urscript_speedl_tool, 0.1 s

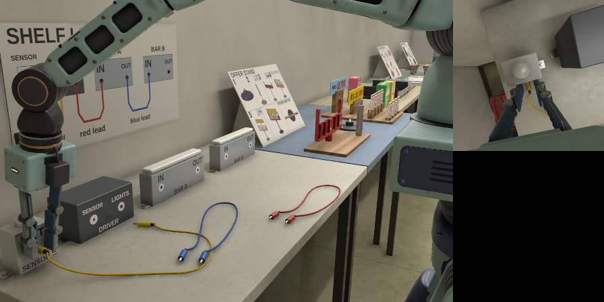R -328 364 709, -14 99 8, 51 1 86, 28. Base. Camera 1200, 0 27 96, 100 0 0

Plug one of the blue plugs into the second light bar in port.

speedl(in_tool([-0.010, 0.001, -0.032, 0.00, 0.00, 0.00]), a=5)
rq_move(203)
set_base([0.000, 0.000, 0.00])
